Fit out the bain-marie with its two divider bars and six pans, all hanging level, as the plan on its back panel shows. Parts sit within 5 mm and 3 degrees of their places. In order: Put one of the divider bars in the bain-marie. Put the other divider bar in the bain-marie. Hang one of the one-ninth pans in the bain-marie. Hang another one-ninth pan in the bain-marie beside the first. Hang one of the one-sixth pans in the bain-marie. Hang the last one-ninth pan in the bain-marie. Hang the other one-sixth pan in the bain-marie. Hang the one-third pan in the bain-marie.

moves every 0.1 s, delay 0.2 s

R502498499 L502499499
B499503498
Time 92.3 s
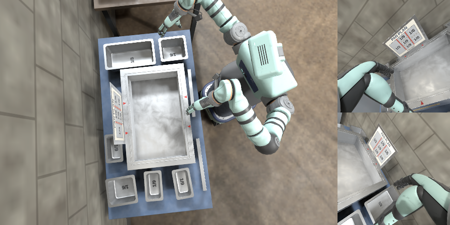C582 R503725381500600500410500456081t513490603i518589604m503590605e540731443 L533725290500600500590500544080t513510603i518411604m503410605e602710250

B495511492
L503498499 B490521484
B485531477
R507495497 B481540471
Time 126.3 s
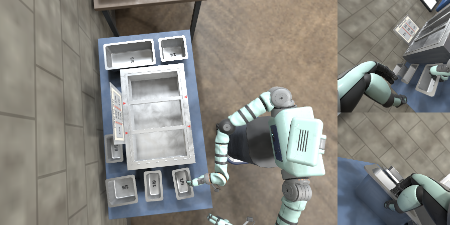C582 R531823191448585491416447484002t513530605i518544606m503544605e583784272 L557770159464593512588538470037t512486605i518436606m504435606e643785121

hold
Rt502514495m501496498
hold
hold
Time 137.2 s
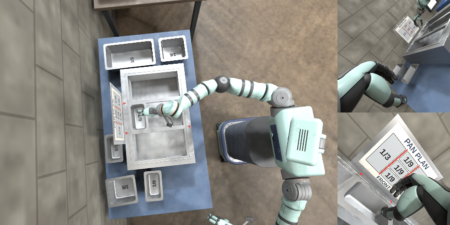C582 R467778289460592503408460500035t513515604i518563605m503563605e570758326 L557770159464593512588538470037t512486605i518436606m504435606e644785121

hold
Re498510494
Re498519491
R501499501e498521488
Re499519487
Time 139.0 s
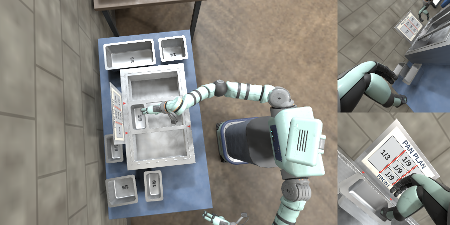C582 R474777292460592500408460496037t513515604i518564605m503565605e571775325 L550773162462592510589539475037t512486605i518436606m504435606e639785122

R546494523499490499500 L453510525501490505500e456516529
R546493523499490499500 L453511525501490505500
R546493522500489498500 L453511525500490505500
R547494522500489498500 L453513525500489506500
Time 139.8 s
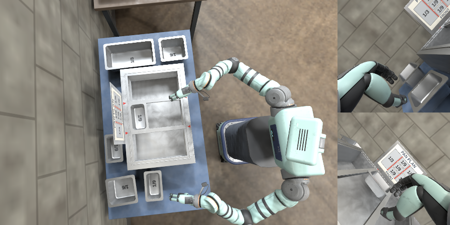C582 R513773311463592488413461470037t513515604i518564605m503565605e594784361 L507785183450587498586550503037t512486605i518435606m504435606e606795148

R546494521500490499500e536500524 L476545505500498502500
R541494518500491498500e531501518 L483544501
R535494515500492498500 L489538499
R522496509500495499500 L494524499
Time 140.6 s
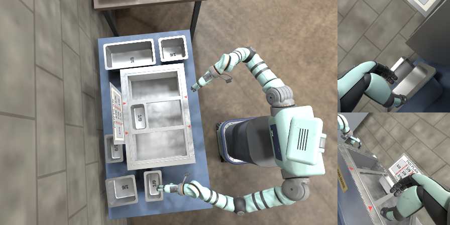C582 R540770323468593480421462452037t513515604i518564605m503565605e617785377 L491811187447585495585553507037t512486605i518435606m504435606e601802162

hold
R502498499 L501498499
R502498498 L501498497
R501498498
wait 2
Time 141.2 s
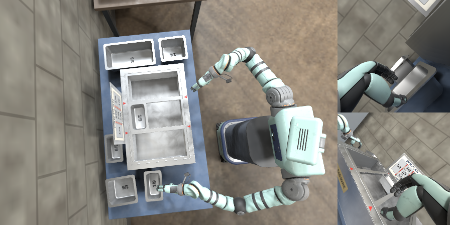C582 R540770323468593480421463452037t513515604i518564605m503565605e617784377 L491811187447585495585553507037t512486605i518435606m504435606e601802162

L500507500
L499516500
L498520500
L497520499t500495500i500503500m500504500
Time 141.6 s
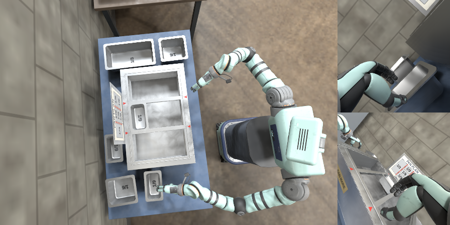C582 R540770323468593480421463452037t513515604i518564605m503565605e617784377 L491812186447585495585553507037t512486605i518435606m504435606e601803162

L496516499t500493500i500506500m500506500
L495511499t500493500i500506500m500506500
L497504499t500495500i500506500m500506500
Lt500496499i500503499m500502499
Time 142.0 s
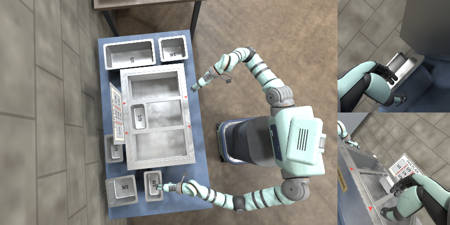C582 R540770323468593480421463452037t513515604i518564605m503565605e617784377 L489821186447585495585553507031t512482605i518438606m504439606e601805164

L501498500t501491498i500505499m500503499
Lt500498499i500502499
Lt500495498i500504499m500503499
Lt499499501i500502501m500504501
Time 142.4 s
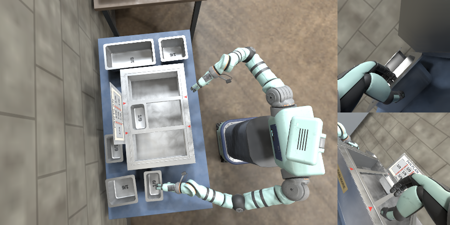C582 R540770323468593480421463452037t513515604i518564605m503565605e617784377 L488823186447585495585553507018t513475604i518444605m504444605e601804165

Lm500504501
Lt500499501i500502501m500504500
Lt500496500i500505500m500506500
Lt500495500i500506500m500505500
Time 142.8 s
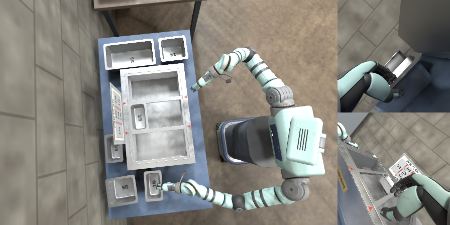C582 R540770323468593480421463452037t513515604i518564605m503565605e617784377 L488823186447585495585553507012t512472604i518447606m504448606e601804165

Li500506500m500505500
Lt500496500i500506500m500506500
Lt500497499i500503499m500501499
Lt501492497i499506497m500502498
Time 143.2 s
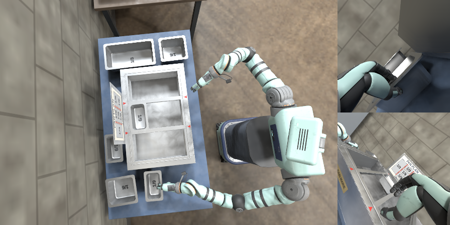C582 R540770323468593480421463452037t513515604i518564605m503565605e617784377 L488823186447585495585553507002t513468605i518453606m504454606e601804165

Lt502486494i499509495m500503497
Lt502485494m500505497
hold
Li500509497
hold
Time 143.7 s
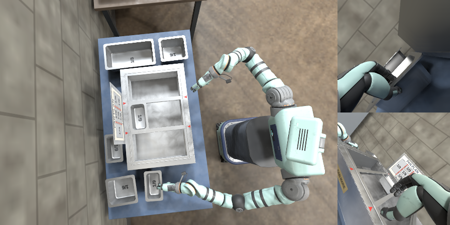C582 R539770323468593480421463452037t513515604i518564605m503565605e617784377 L488823186447585495585553507000t513466604i517455605m504455605e601804165

hold
L501486499
L501472499
L501460499
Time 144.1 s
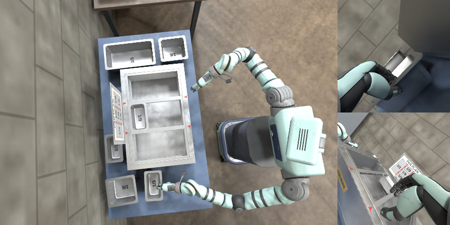C582 R540770323468593480421463452037t513515604i518564605m503565605e617784377 L488823186447585495585553507000t513467604i518455605m504455605e601804165

L502452499e491481492
L502446500500501501500
L501445499
L501446499
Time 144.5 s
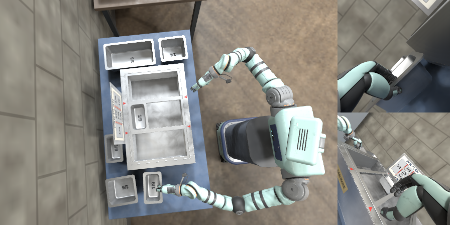C582 R540770323468593480421463452037t513515604i518564605m503565605e617784377 L488807186447585495585553507000t513467604i519456605m504455605e598799163

L502450500
L502457500
L502467500
L502481499
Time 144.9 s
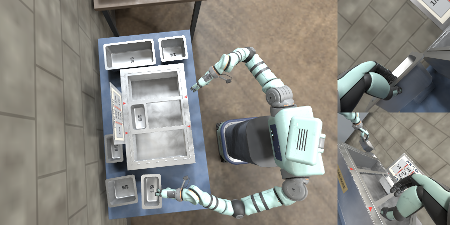C582 R540770323468593480421463452037t513515604i518564605m503565605e617784377 L488785186447585496584553507000t513467604i518456605m504454605e593789162

hold
hold
hold
hold
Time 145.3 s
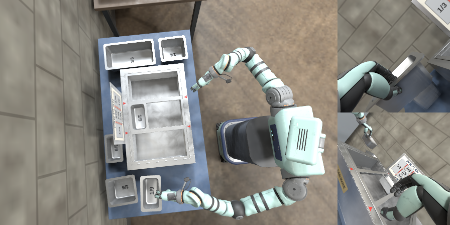C582 R540770323468593480421463452037t513515604i518564605m503565605e617784377 L488776186447585496584553507000t513467604i519456605m504455605e591785162

B500500499
B499496490
B496489473
B494482457
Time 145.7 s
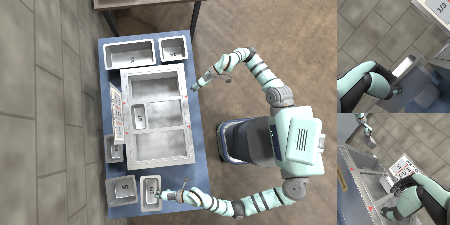C582 R540770323468593481421463452037t513515604i518564605m503565605e617784377 L488777186447585496584553507000t513467604i519456605m504455605e591785162

B492477446
B491475441
B492476444
B493481454
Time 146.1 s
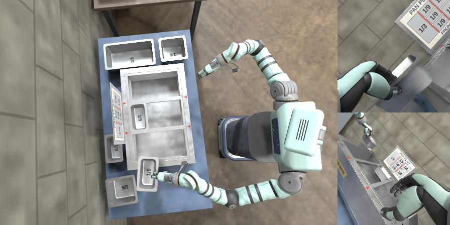C582 R550770346466593485415463462037t513515604i518564605m503565605e634784391 L483777216447585502585553497000t513467604i519456605m504455605e583785180

B496488470
B498495488
hold
hold
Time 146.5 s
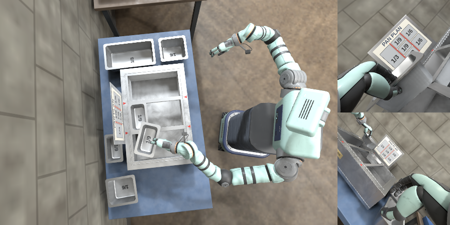C582 R567770372464593489411462474037t513515604i518564605m503565605e656784404 L482776253447585509583553485000t513467604i519456605m504454605e576785202

hold
hold
hold
hold
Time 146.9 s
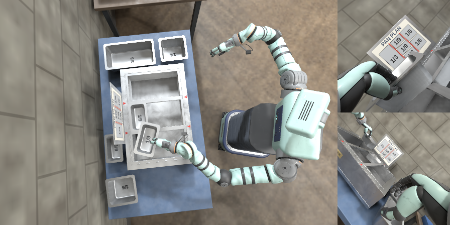C582 R567770371464593490411463474037t513515604i518564605m503565605e656784404 L482777253448585510583553485000t513467604i519456605m504454605e576785203

hold
L509499507500498502500
L519500518500496504500
L526500527500495505500
